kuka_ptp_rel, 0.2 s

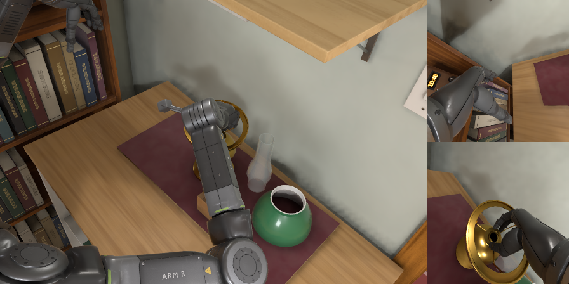R joints 59 47 -41 101 39 -75 37, 606 -281 159, 18 -1 -98, 98 0 18, 34, tips 15 21 125, 24 69 125, 4 71 126, -10 43 57, -22 42 51. L joints 86 5 -30 80 26 -115 32, 598 83 351, 0 0 -100, -100 0 0, 96, tips 15 12 123, 21 -106 124, 4 -106 125, -13 -107 122, -28 -104 102. Torso joints 229. Base. Camera -61 -502 850, 66 22 -72, 38 -92 5

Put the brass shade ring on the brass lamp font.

R: PTP_REL {A1 2.62, A2 -1.77, A3 -0.69, A4 -3.73, A5 3.06, A6 -3.50, A7 -2.44}
R: GRIP(18.5)
L: PTP_REL {A1 0.00, A2 0.00, A3 -0.01, A4 -0.05, A5 0.00, A6 0.03, A7 -0.01}
